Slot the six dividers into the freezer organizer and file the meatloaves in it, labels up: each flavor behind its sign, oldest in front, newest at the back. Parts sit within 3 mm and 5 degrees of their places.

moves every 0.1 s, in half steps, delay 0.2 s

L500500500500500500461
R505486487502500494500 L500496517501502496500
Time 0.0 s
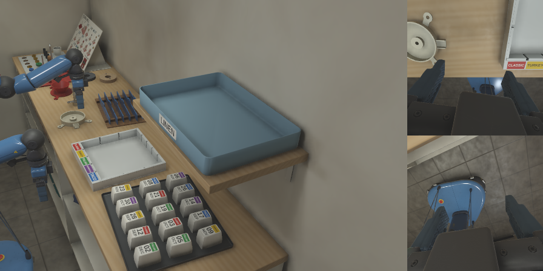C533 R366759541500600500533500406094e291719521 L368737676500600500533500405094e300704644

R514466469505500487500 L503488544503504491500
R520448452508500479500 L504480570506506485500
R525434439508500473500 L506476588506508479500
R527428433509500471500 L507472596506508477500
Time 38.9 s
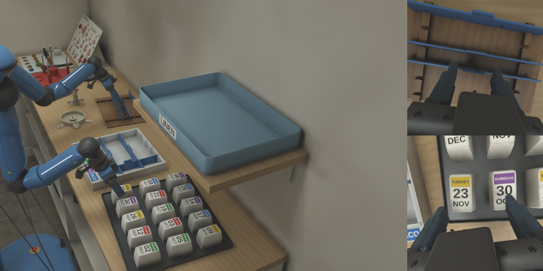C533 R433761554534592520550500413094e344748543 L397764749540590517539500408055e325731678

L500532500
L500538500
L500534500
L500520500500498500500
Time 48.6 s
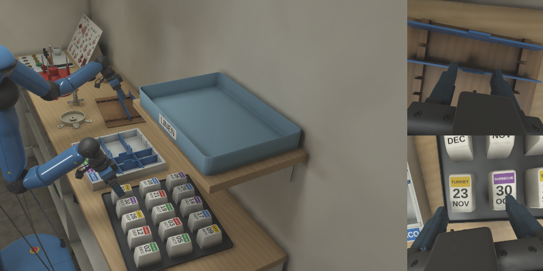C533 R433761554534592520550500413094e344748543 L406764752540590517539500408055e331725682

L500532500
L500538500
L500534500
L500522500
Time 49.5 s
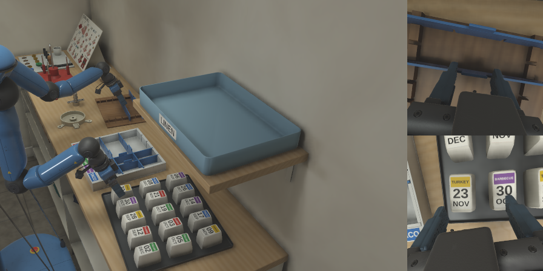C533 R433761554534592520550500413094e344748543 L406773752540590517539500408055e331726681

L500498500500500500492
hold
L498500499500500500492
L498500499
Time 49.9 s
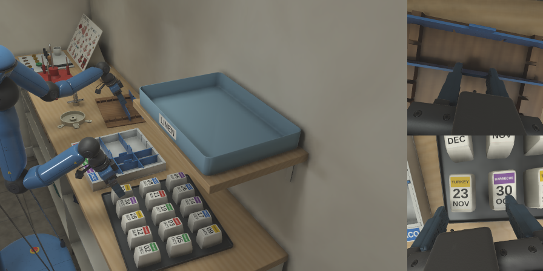C533 R433761554534592520550500413094e344748543 L406773752540590517539500408040e331726682

L500500500500500500492
L500500500
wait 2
L500468500
L501436498
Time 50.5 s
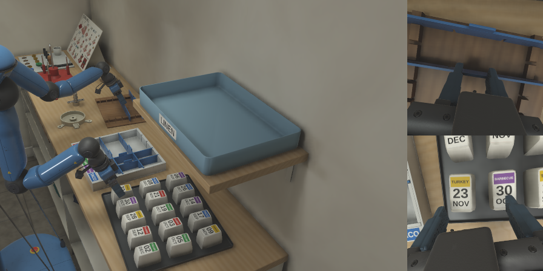C533 R432761554534592520550500413094e344748543 L406773752540590517539500408039e331726682

L500416488500504500500
L502416471500512500500
L509446440498522499500
L513482410498532499500
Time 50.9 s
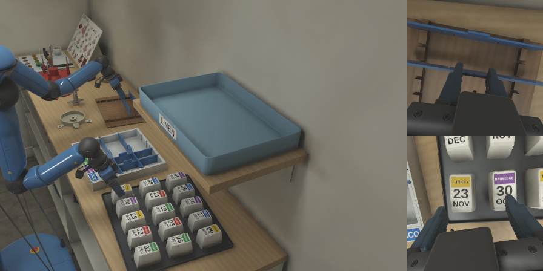C533 R433761554534592519550500413094e344748543 L406761751540590517538500408039e332725682

L514500396498538499500
L513502395497540501500
L514502393497540501500
L514504393500538500500
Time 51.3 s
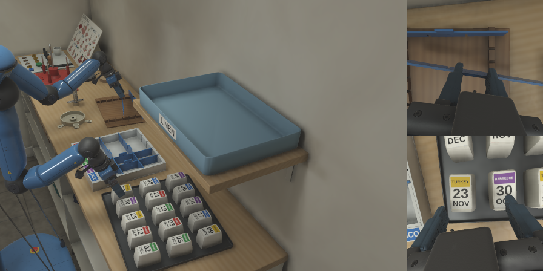C533 R433761554534592519550500413094e344748543 L408754734543590507517500402039e331730676

L513504395500538500500
L512502397497538501500
L512502397497538501500
L512502397497540501500
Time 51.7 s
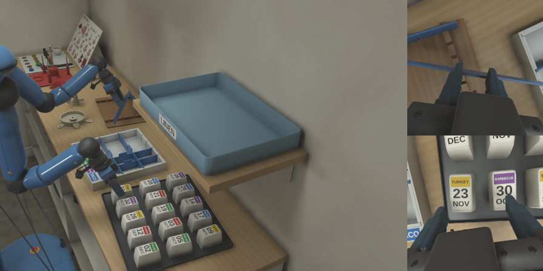C533 R433761554534592519550500413094e344748543 L411755711543590494488499401039e330734667

L510504399497538501500
L510502399498538499500
L509502398500538500500
L509502398499538502500
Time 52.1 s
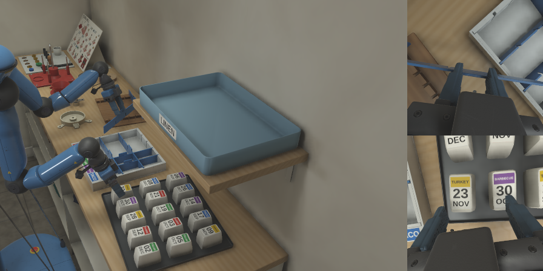C533 R433761554534592519550500413094e344748543 L413756691539590482463498407039e330737660

L510500399497538501500
L508502399497538501500
L508502399499538502500
L508502402500536500500
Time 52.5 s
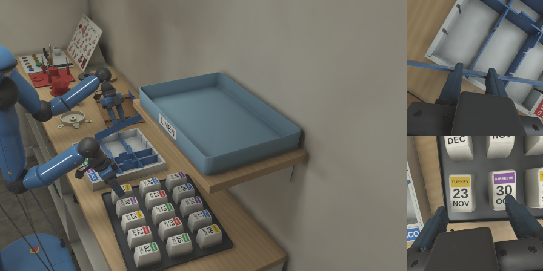C533 R432761554534592519550500413094e344748543 L416756665531590470435497424039e331738654

L507500415500532500500
L506500433497526501500
L504500463497514501500
L500500488
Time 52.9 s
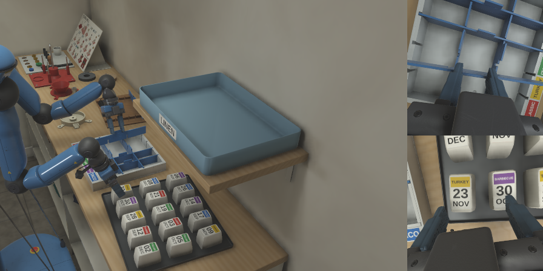C533 R433761554534592519550500413094e344748543 L417757646522590463418497443039e335737647

hold
hold
hold
L499514502
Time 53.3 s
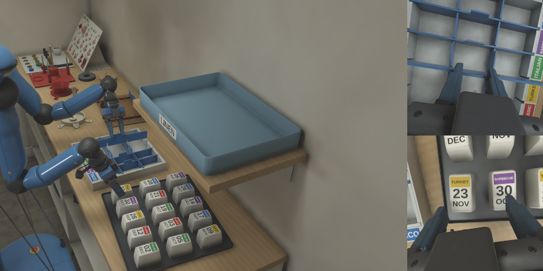C533 R433761554534592520550500413094e344748543 L418757639518590460413496450039e336737646

L501530503
L501532503
L499524502
L503514502
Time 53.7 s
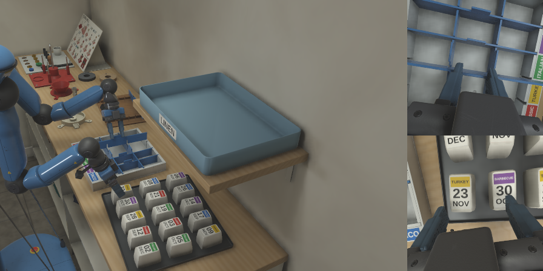C533 R433761554534592520550500413094e344748543 L418760639518590460413496450039e335737646

L505508503
L502508504503498495500
L499512502505498491500
L499520502
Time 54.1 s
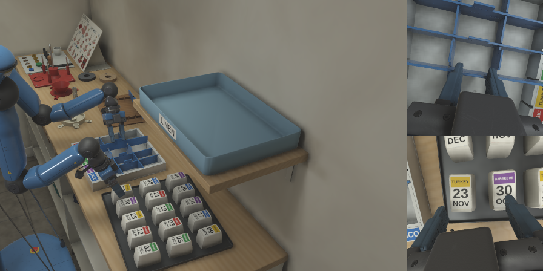C533 R432761554534592520550500413094e344748543 L418764640518590460413496450039e334737646

L499524502
L499516502
L499506502
hold
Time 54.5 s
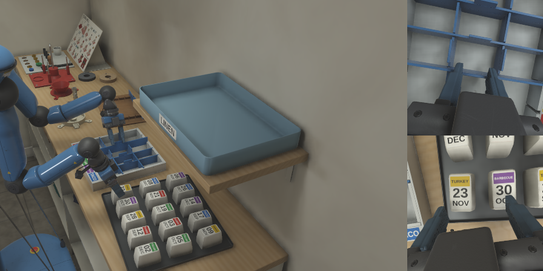C533 R432761554534592520550500413094e344748543 L418768639522590462413500450039e331739645

hold
L499518502
L499534502502500501516
L497526501
